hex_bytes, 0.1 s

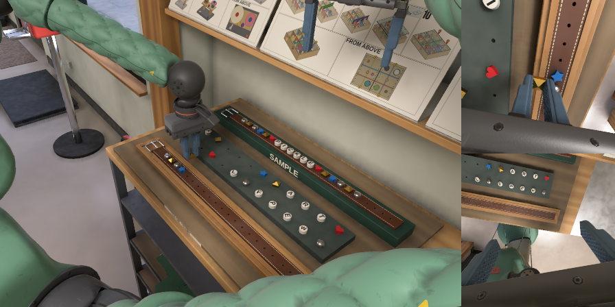R 179 223 572, 0 100 0, 88 0 -47, 110. L -97 602 816, 0 100 1, -83 1 -55, 16. Camera 683, 1 59 80, 100 -1 0

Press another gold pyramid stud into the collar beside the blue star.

7FF80180080080080000085685B8158077F67C5FF8
